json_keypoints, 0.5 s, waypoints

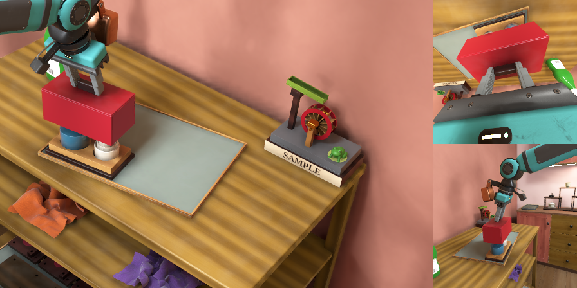R 695 3 197, 31 4 -95, -14 99 0, 46. Camera -206 -829 1032, 68 39 -62, 56 -83 9
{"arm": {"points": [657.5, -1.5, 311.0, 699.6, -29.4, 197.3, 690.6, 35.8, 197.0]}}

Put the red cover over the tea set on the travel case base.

{"arm": {"points": [657.6, -2.8, 258.4, 699.3, -27.7, 144.7, 691.1, 31.8, 144.5]}}
